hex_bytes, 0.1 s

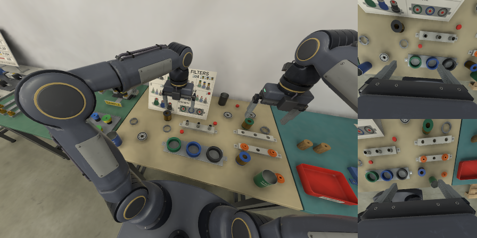R 309 323 278, 0 100 0, 97 0 -26, 110. L 0 386 396, 0 100 0, 97 0 -25, 110. Base. Camera 621, 0 77 64, 100 0 0

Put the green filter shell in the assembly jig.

7AB8538808008008000DF7B875A8068008008000DF800800800
